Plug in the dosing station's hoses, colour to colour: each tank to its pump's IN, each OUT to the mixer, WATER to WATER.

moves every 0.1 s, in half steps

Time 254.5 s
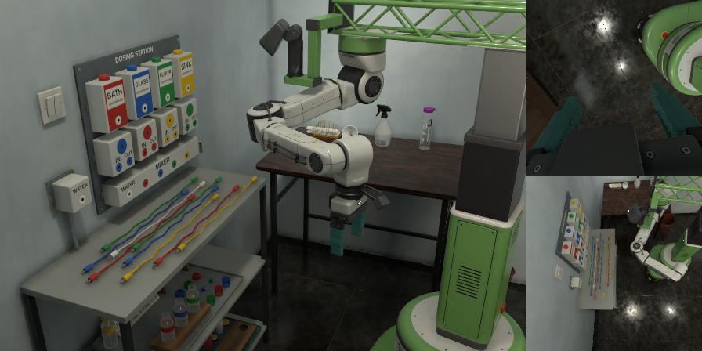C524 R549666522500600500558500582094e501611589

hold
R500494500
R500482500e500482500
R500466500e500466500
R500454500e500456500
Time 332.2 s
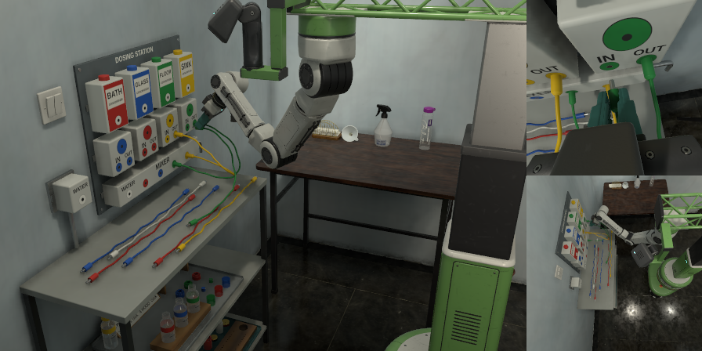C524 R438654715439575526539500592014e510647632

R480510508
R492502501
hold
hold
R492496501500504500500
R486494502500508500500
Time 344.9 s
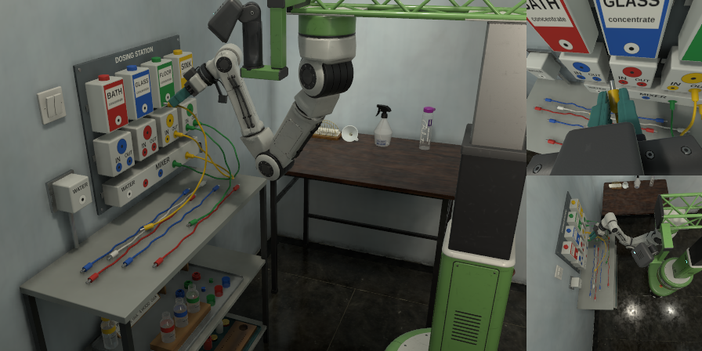C524 R427613650420560506508500600014e507652622

R540590565497520476500
R533590568496520478500
R519590573496522482500
R505586575496524488500
R488584575499524494500
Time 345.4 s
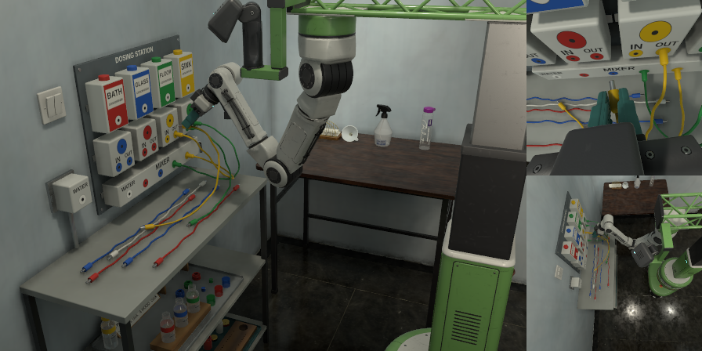C524 R434637669435574518527501596014e513656619

R472578571501522498500
R460568560501516498500
R453556545502510501500
R459538530502506501500
R470522515
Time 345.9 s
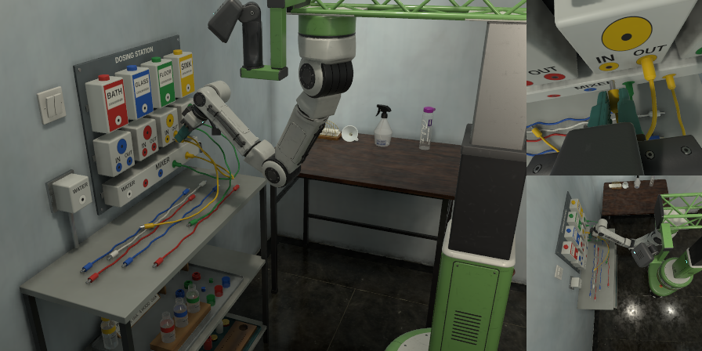C524 R424654684439574526539500592014e512656618

R484508506
hold
hold
hold
R492494501500502500500
R483492503500504500500
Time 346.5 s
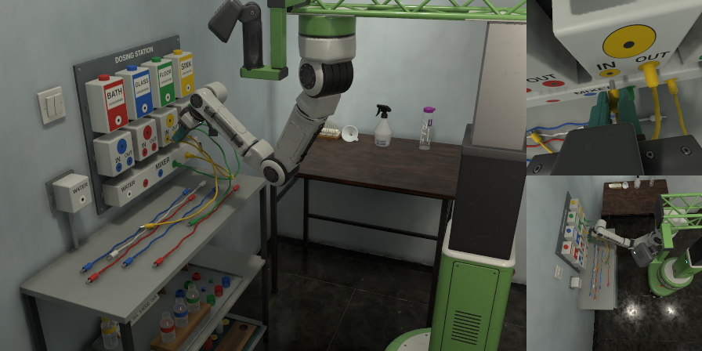C524 R421655685439574527541500591014e511655619

R482494504
R485498507
R485498507e498494513
R484498506
R480498508500500503500
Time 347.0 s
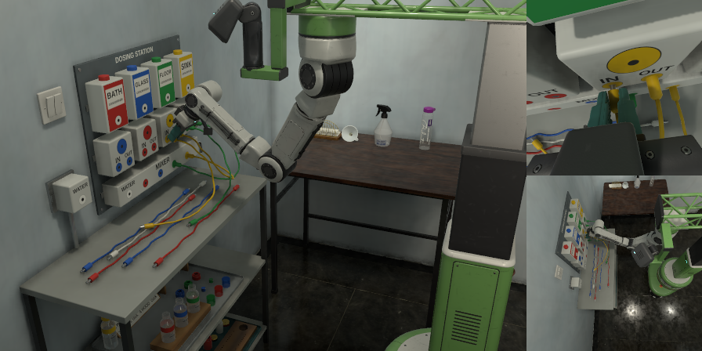C524 R417655686439575528542500591014e509653622

R476498510502500504500
R473498510503500507500
R470496511504500508500
R472496512
R469496512
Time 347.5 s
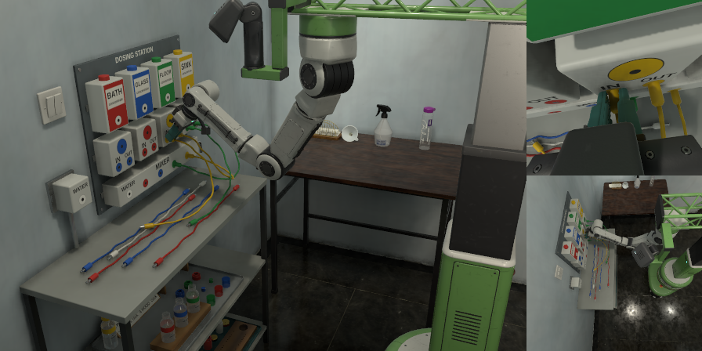C524 R416655687440575527541501591014e507652623

R469496512
hold
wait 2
R476496510
R484496506504500508500
R492496504
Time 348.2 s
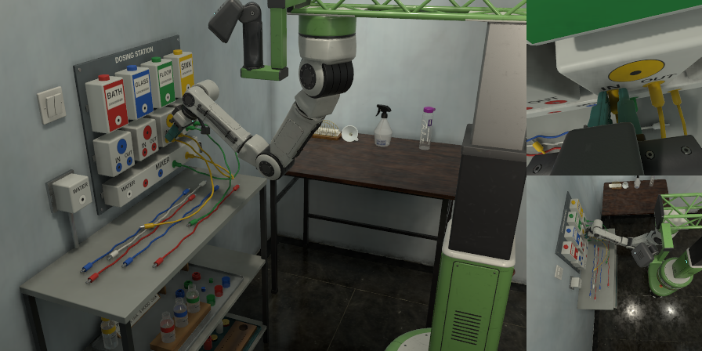C524 R416655687440575527541501591014e507652623

R498498499504500505500
R500498500
hold
hold
Re508500506
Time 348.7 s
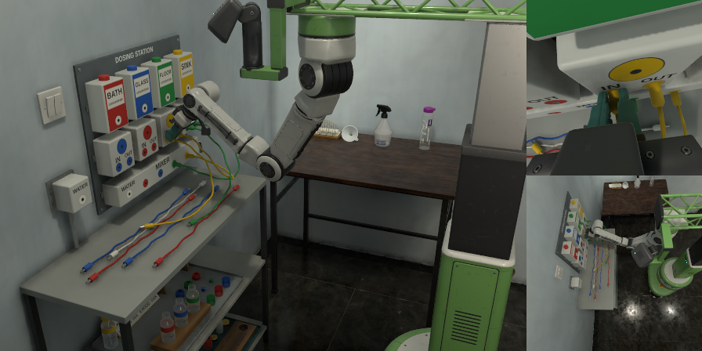C524 R416655687439574528541500591014e508653622

Re519498518
Re527494527
R500496500e530492531
Re531490532
Re532488535
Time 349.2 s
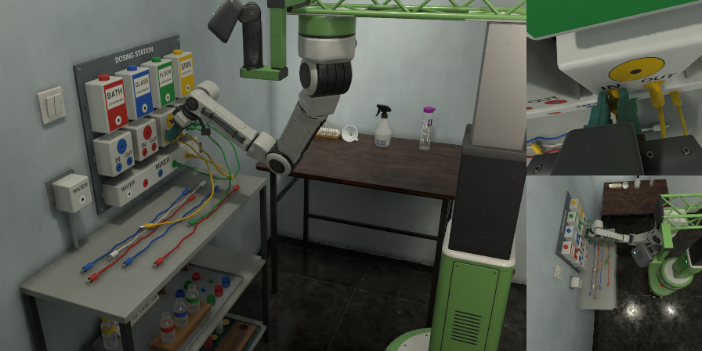C524 R416655687439574528541500591014e514651629

Re533486536
Re534484539
Re534480539
Re534476542
Re534472542
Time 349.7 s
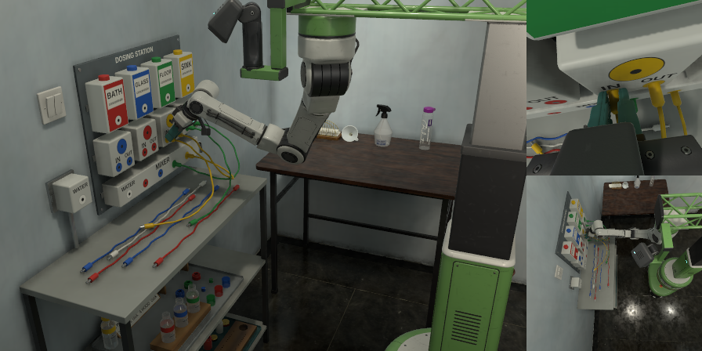C524 R416655687439574528541500591014e523646640

Re535468544
Re534462546
Re532458545
Re524466535
hold
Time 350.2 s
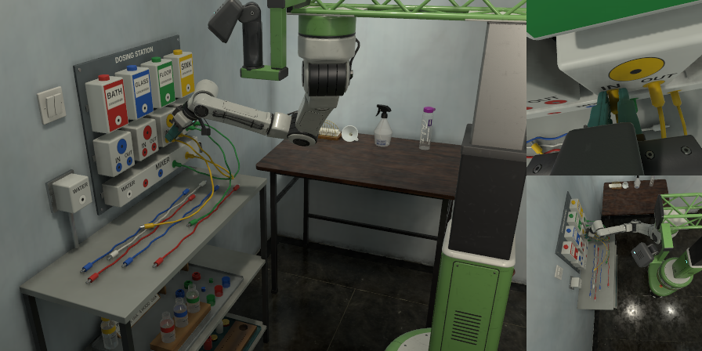C524 R416655687438574528541500591014e531636651

R501498498
hold
hold
R500498500500500500510
R500498500500500500509
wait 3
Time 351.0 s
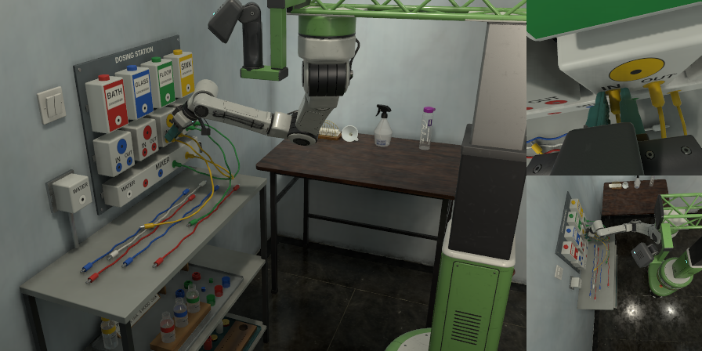C524 R415654687438574528541500591022e531636651

hold
R506496499
R519484491
R536472477
R552474454500496500500e545516488
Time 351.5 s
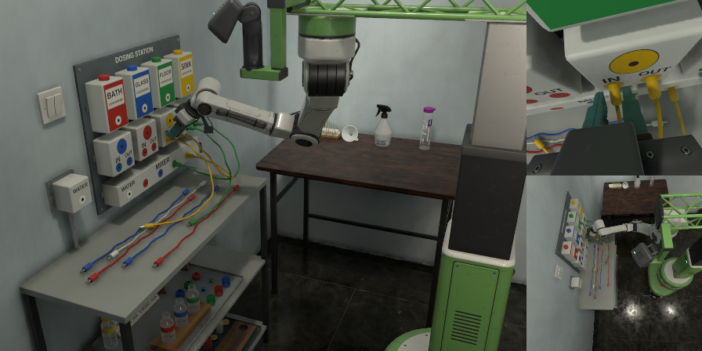C524 R419651684438574528541500591023e534637651

R563486432500492500500e556526476
R561506411498488499500e556540459
R549522400498484499500e549546449
R528534395500478500500e536544447
R509542391500474500500e522538452
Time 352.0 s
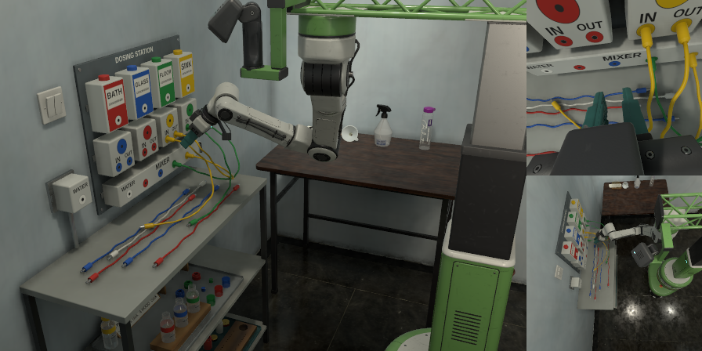C524 R433653662435573520530500596023e547647640

R488548393498472499500
R471552396498470499500
R461556403500468500500
R455560409500466500500
R448566418500464500500e470500504
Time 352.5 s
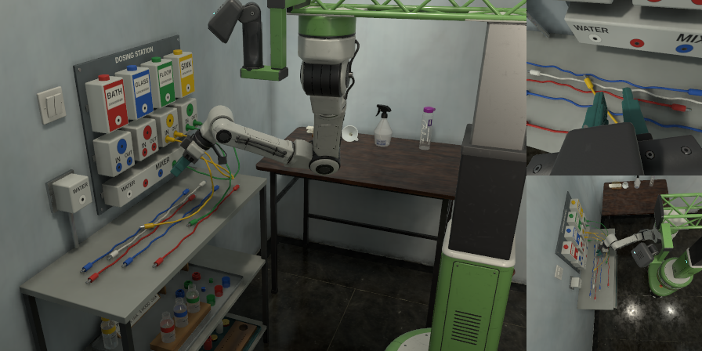C524 R425668635432573501502500600023e545653632

R442572429500464500500e462492512
R439580447500466500500
R442584461500468500500
R453582474500476500500
R463572483500486500500
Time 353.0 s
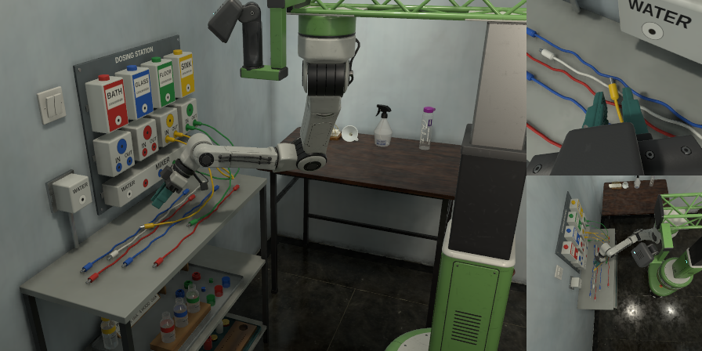C524 R410689621435574482473500596023e533651635

R477554491500494500500
R487536498
R494518501
hold
hold
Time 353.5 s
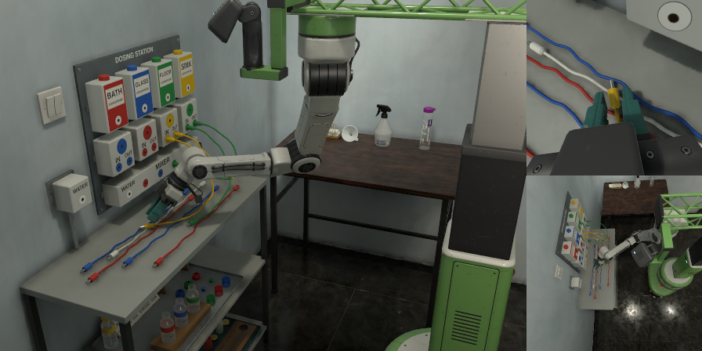C524 R406698620436574480470500595023e530652633

hold
hold
R509498501500498500487
R518498506
R521500508
R523500506
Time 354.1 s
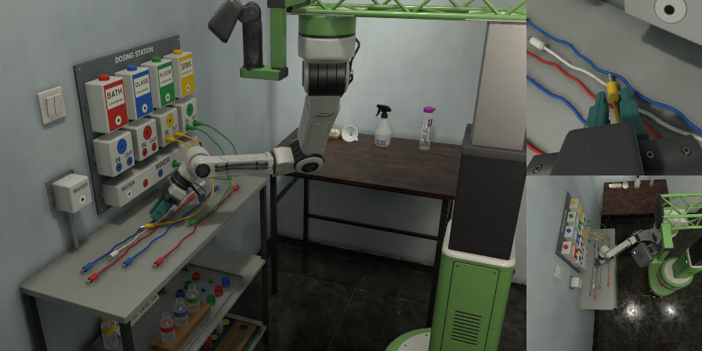C524 R409698621436574480469500595018e533652634

R523500506500498500500
R521500505
R512504504
R504510501
R500514500
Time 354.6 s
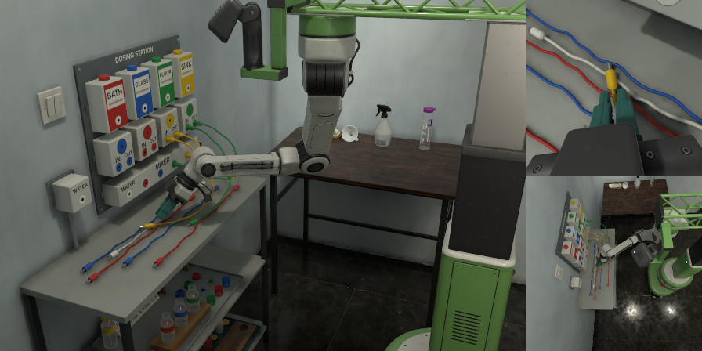C524 R413699622436574479468500595010e537652634

R498514499
R498516499
R496518499
R496518499
R496516499
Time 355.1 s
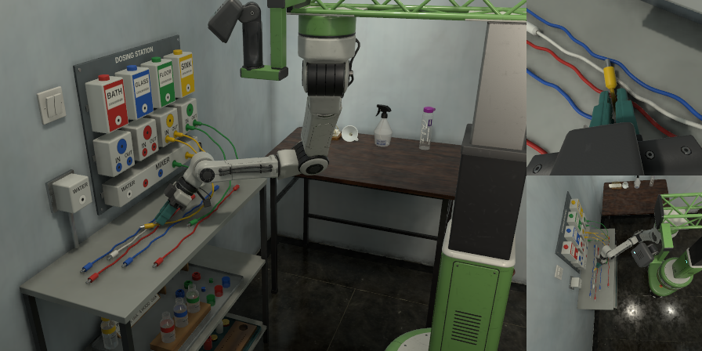C524 R413703622436574479468500595010e535653632

R498510499
R498502499500500500524
hold
R500500500
hold
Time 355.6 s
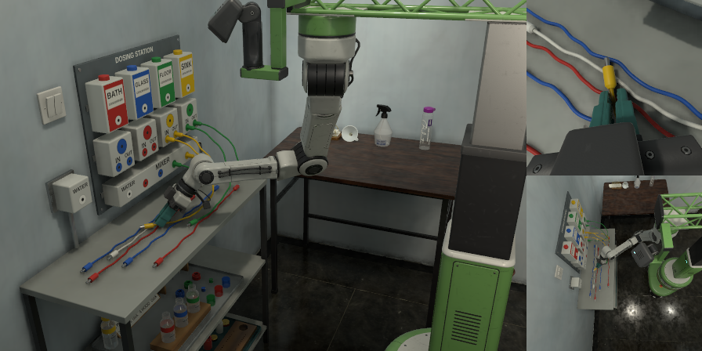C524 R412705622436574479468500595010e535653632

hold
hold
hold
hold
R500498500
R500494500
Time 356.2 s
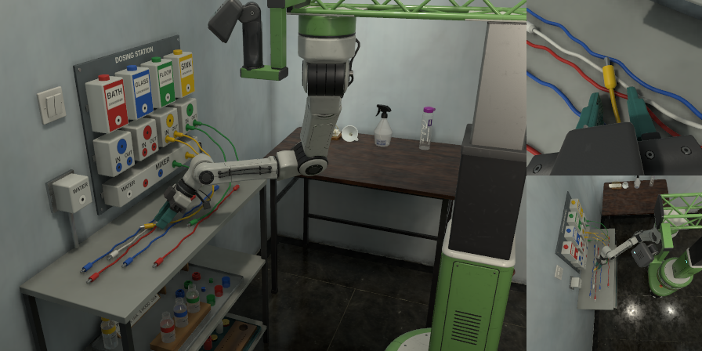C524 R412705622436574479468500595034e535653632

R494488498500500500489
R472490487e470492508
R451496480e449492506
R460500484e458496500
Re484500498
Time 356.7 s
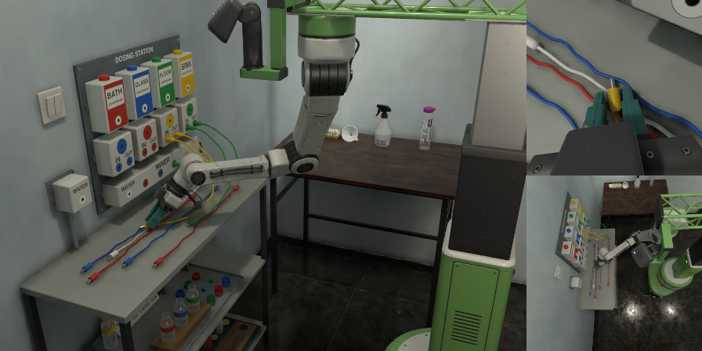C524 R405704619436574479468500595023e527652633

R500502500500500500500
R502508501
hold
R500504500
hold
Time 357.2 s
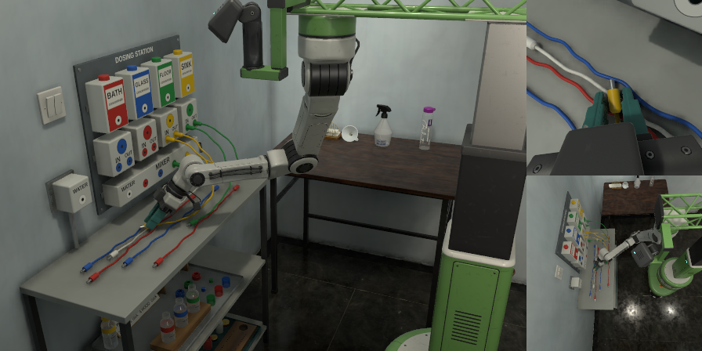C524 R405704619436574479468500595022e527652633

R500502500500500500477
hold
hold
hold
hold
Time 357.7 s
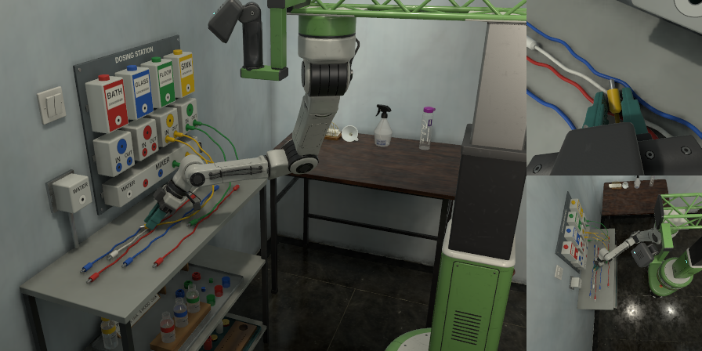C524 R405704619436574479468499595017e527652633

hold
hold
hold
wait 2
R502480497
R504454501
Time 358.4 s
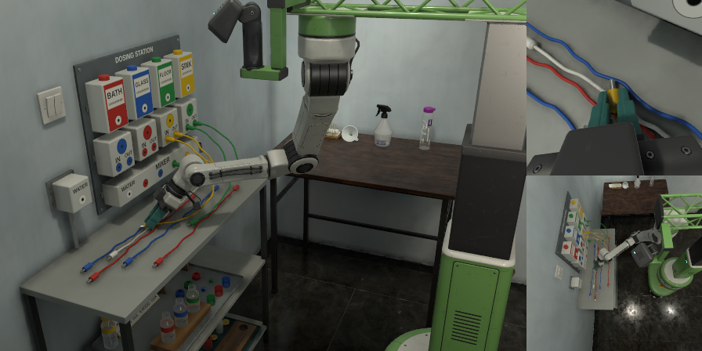C524 R405703619436574479468500595013e527652633

R516426516500504500500
R531412529500506500500
R543408540500508500500
R550410548500508500500
R554412551498508499500e547474534
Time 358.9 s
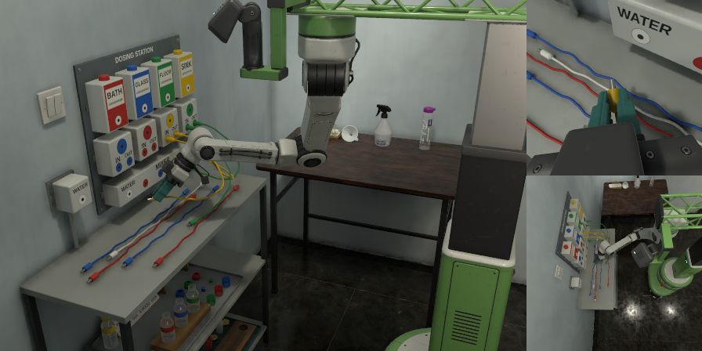C524 R413681627435574483474499596013e536648638

R556412552498510499500e546470535
R555414554500510500500
R551416559500510500500
R550420565500512500500
R548424571500514500500
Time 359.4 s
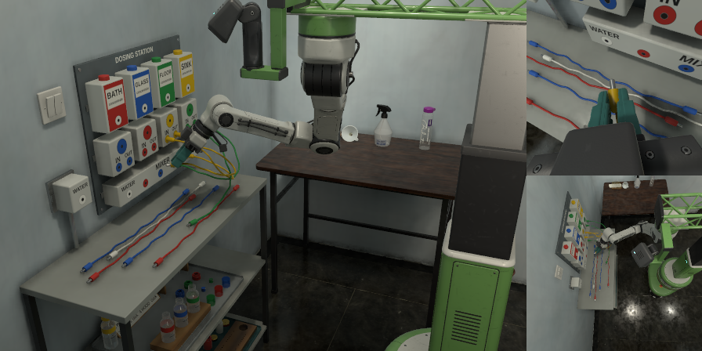C524 R427659642433574489483500599013e548641647

R546428577500516500500
R545430581500516500500e534456532
R542436586500518497500
R538438591500520500500
R536442594500520500500
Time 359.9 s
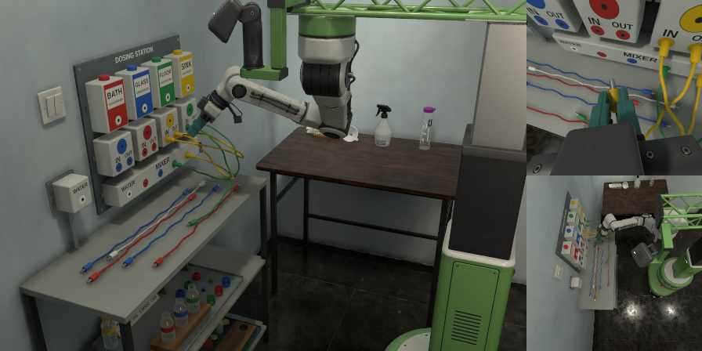C524 R439641664433574500500500600013e557630654

R532446599500520500500e520458524
R527450603500522500500e513456526
R523454605500524500500e507458525
R517460608500524500500e495462524
R509466612503524500500e485462524
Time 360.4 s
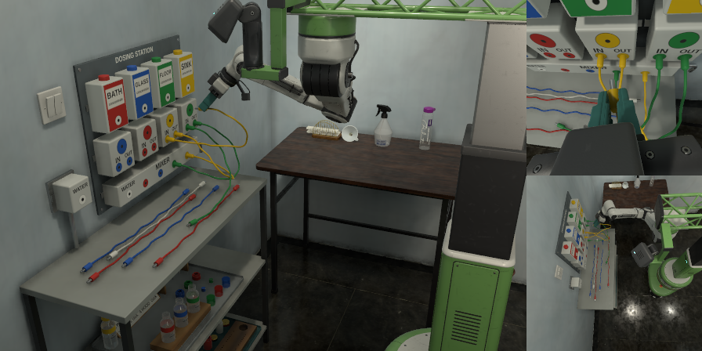C524 R446628692434574513520501598013e559619660

R502472612503526500500e478462524
R494472609502524501500e470460525
R480472597500520500500
R467476574500514500500
R462482547502508501500
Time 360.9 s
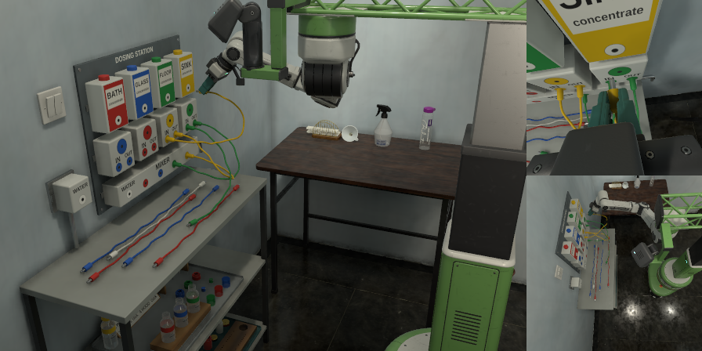C524 R442621718438574525538501593013e550608667

R470488525502504501500
R483494510
hold
hold
hold
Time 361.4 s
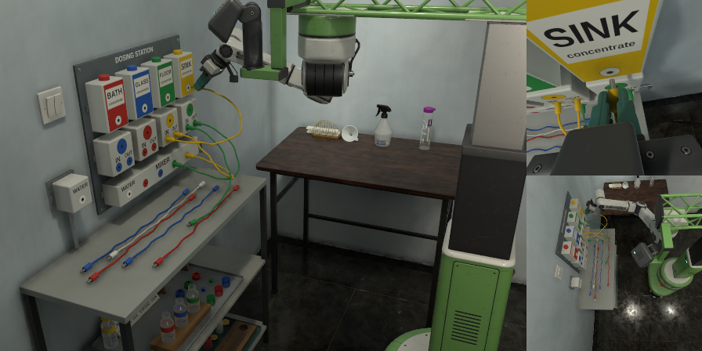C524 R438619722438574526539500592013e545606668

hold
R494500501500500497500
R488502504499500494500
R485502504
R487500505
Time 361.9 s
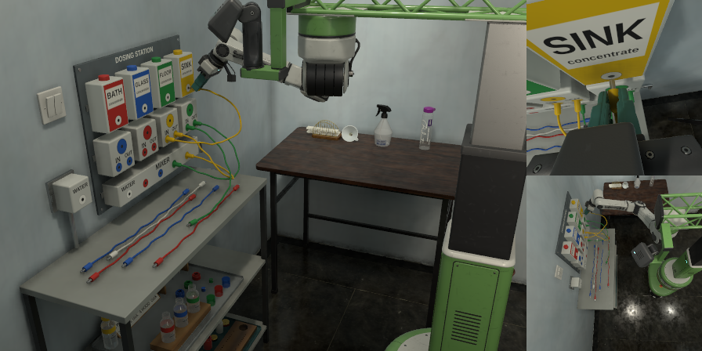C524 R437620722440576526539500592013e543605669

R485498507
R483498507
R481500509502500501500
R476498510502500504500
R473498510
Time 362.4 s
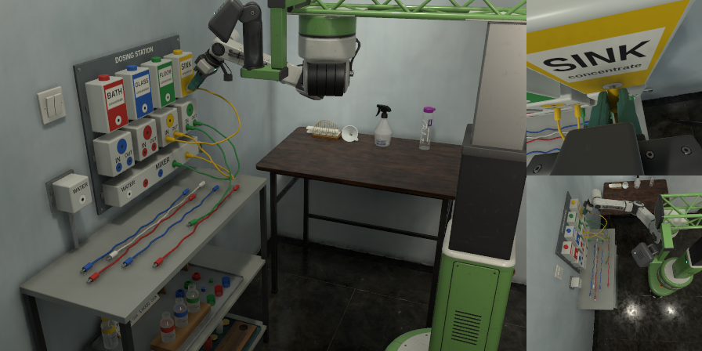C524 R433620724440576525539500592013e539603670

R469498512504502508500e482496502
R467498516
R470498515
R471498514506500509500
R472498512
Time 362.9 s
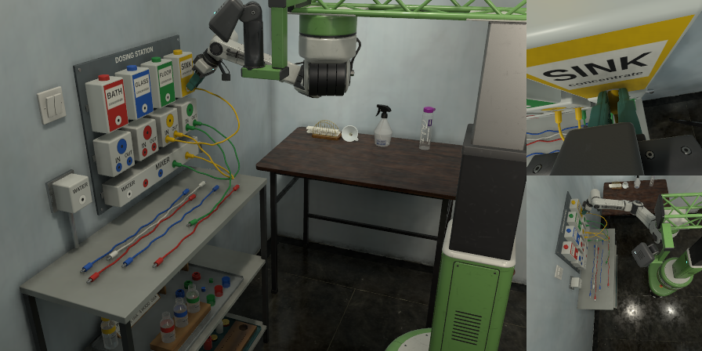C524 R432620725440576525539500592014e538602670

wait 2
R479498509504500508500
R487498505504500505500
R497500500
R504500498503500502500
R505500496
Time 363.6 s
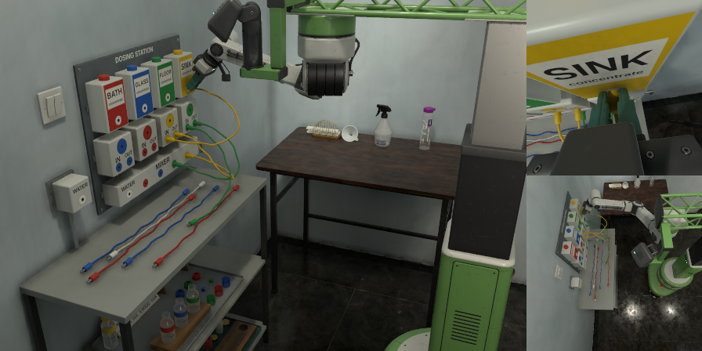C524 R432620724440575526540500592013e538603670

hold
hold
R501498498500500500500 B500500500
hold
hold
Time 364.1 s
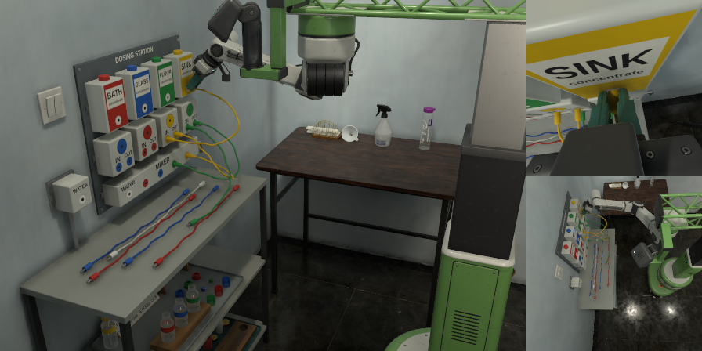C524 R432620724440575527540499592013e538603670

hold
hold
hold
hold
hold
R501498498500500500510
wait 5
R500500500
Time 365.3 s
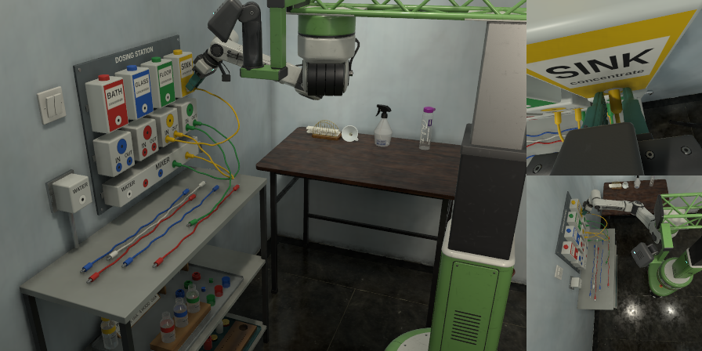C524 R432619724440575527540499592023e539603670

R511490495
R528474488499498502500
R548452480498494503500
R560432474499488502500
R556440459500478500500e558476502
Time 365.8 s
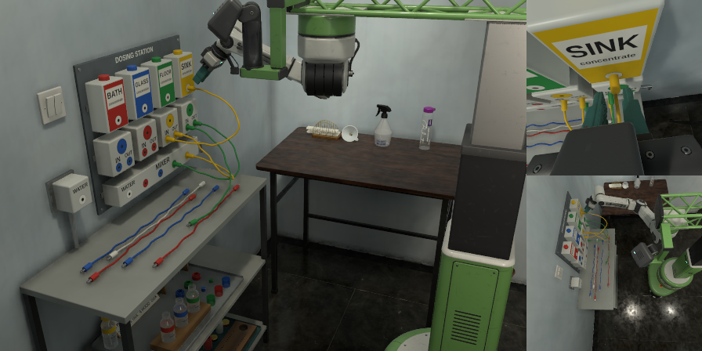C524 R441610720438574524536500593023e547602670

R547470440500468500500
R532512424500462500500
R513550413498462499500
R499574411498466499500
R495582413500468500500e517558473
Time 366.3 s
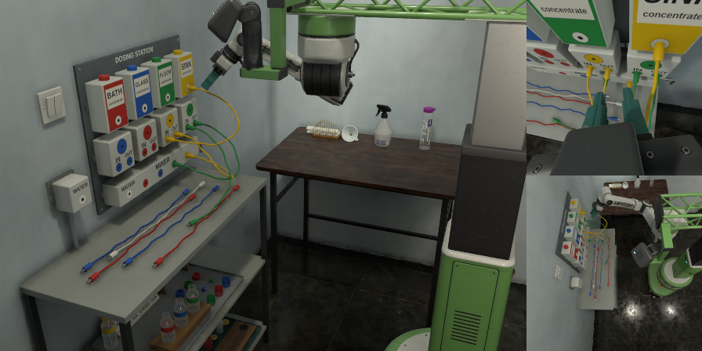C524 R447616701434575504506500600023e557609666

R497582414499468502500e516558470
R497582414497468500500e511554471
R496582416498470499500e506552470
R496582416500470500500e505550469
R498582417500470500500e503548468
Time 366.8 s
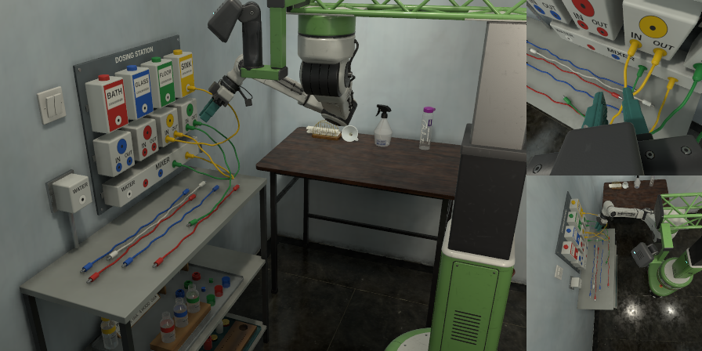C524 R446638678435574485478501597023e560624658

R498582417500470500500e500546468
R498582417500468500500e499542470
R498582417500468500500
R498580417500470500500
R499580416500470500500
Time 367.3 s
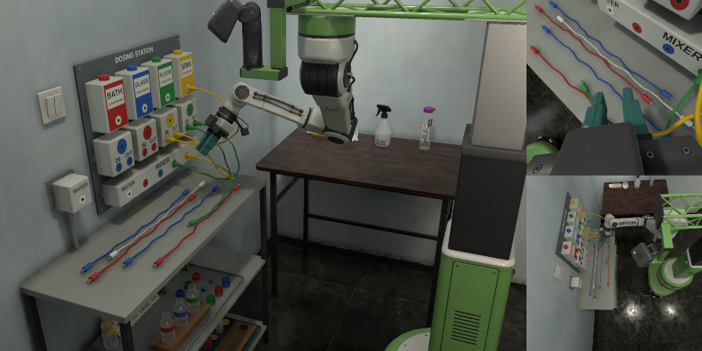C524 R445658658441574469453500588023e559635649

R500582417498470499500
R499582418500470497500e489524477
R499582418500470500500e487522481
R499582418500470500500
R496580433500476500500
